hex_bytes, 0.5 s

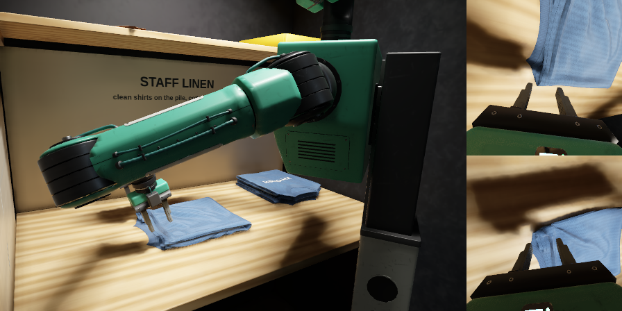R -321 402 1090, 18 96 23, 82 -28 50, 50. L -205 406 896, 27 95 18, 79 -32 52, 50. Base. Camera 493, 1 21 98, 100 -4 0

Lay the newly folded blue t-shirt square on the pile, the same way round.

80A7FE7E882F7E57FF8BC7F97FC7EF8297FE7FB8C4800800800
